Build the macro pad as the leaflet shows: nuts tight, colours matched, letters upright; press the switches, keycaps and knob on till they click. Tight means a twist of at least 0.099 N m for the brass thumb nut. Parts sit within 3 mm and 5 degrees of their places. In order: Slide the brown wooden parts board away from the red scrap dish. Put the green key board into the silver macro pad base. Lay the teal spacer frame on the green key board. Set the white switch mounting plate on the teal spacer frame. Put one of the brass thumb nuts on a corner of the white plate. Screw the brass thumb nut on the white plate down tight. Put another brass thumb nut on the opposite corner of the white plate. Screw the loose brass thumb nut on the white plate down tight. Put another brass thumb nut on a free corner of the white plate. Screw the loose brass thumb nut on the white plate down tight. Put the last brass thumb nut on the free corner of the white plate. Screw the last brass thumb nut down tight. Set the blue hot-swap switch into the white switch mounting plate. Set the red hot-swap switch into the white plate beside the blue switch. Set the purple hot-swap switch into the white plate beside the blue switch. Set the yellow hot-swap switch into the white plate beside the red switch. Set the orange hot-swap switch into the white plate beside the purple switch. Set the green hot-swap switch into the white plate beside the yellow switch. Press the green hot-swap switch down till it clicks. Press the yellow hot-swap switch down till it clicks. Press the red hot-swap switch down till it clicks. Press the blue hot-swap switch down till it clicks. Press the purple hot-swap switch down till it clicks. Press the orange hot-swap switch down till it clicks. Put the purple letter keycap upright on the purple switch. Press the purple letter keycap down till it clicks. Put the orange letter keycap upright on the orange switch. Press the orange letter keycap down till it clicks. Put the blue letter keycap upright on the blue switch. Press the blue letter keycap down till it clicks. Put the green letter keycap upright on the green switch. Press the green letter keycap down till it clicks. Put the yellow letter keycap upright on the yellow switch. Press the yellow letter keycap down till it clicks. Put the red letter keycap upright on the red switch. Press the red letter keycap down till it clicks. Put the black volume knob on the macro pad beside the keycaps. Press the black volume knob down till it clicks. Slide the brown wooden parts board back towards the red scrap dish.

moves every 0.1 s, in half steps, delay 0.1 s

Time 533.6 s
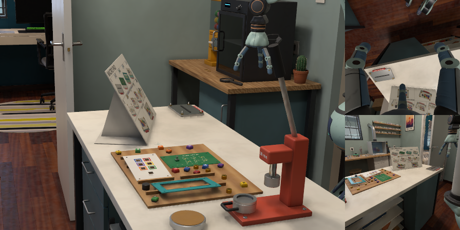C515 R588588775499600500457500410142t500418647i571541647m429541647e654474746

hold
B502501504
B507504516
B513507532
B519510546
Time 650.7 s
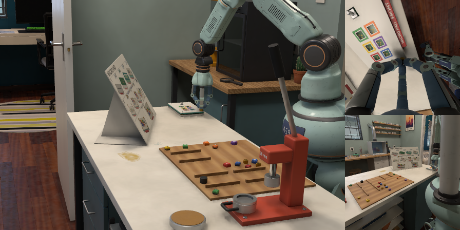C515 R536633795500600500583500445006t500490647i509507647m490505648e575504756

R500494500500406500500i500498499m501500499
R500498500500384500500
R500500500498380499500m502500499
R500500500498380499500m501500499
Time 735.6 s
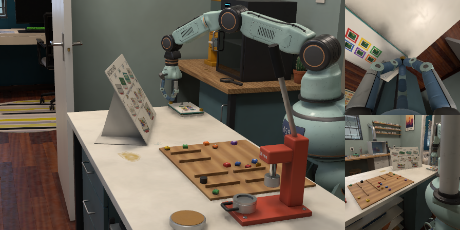C515 R503633824500600500445500584004t500490646i509505647m491505647e564538771

R500526500500546500500
R503530499500596500500
R503530499501616498500i500502501
R501530498499620497500t500502499i497502499m501498499
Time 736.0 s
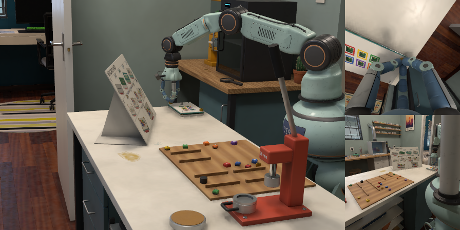C515 R503635824499600501484499599004t500490646i510502645m493507645e564540771

R500530500498622499500t500505498i491500497m505494497
R500530500500624500500t500508496i485497493m509490493
R500528500501622498500t500512494i480494489m515485489
R499528502499624497500i478495488m514483488
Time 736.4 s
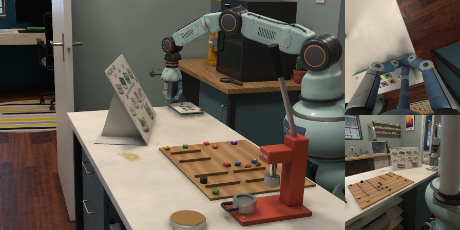C515 R503635823499600501567500574004t500493644i512499645m497511645e564540771

R501528503498622499500t500512494m513482488
R502528504501624498500
R503526502499622497500t500510495i479497489m509481490
R503526502499616497500
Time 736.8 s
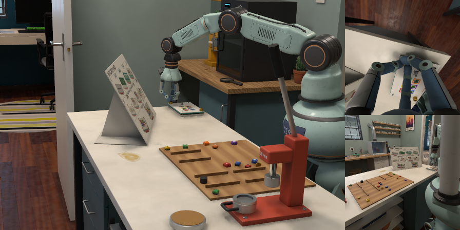C515 R502635823499600501600501494005t500495643i512497644m502514643e564540771

R505526503499574497500t500508496i480499490m505482492
R508524503499528497500t500507497i481500491m502482493
Ri482500492m501482494
hold
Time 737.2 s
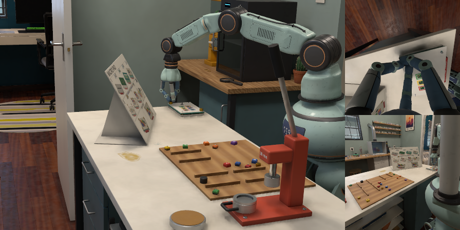C515 R502635823499600501588502453005t500496642i511496643m506514641e564540771

Ri483498492m502484495
Rt500501500i488501495m497487497
Rt500492503i499507500m487493502
Rt500485505i507512503m479498505
Rt500484505i508512503m477499506
R504522500t500482507i506510503m475499507
Rt500481508i503507502m482500504
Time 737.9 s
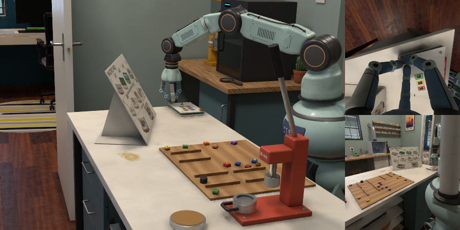C515 R502636824499600501588501453009t500492641i515504645m493513644e564540771

Rt500479509i500504501m495498501
R502516501t500476510i499502500m502498500
R501500503t500474510
R500478500t500476508i501501500m501500499
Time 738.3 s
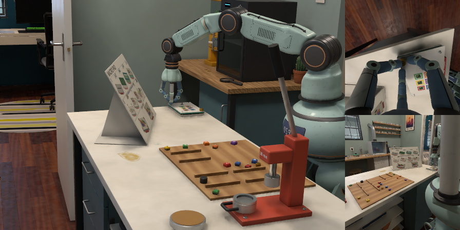C515 R503636823499600501588501453022t500487643i518510647m480511647e564540771

R505456489500498500500t500502499
R512456470500494500500t500511497
R521472438500488500500i501500500
R532486409498482499500t500506498
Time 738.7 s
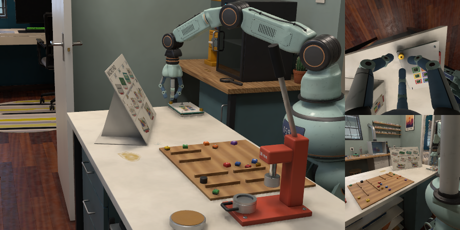C515 R504629821500600500589501455032t500472648i518511647m481510646e565532769

R539494392498476499500
R543496382498472499500
R542498380498470499500
R544500381498468499500
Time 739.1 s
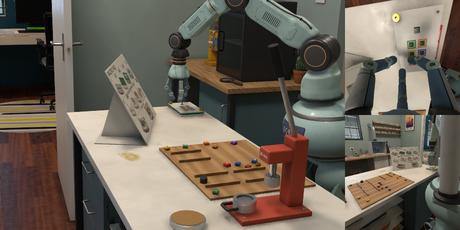C515 R512627799499600500596501470028t500478647i519511647m481511646e568513756

R545500379498464499500
R543500378498462499500
R543500382499462497500
R544500381499460497500
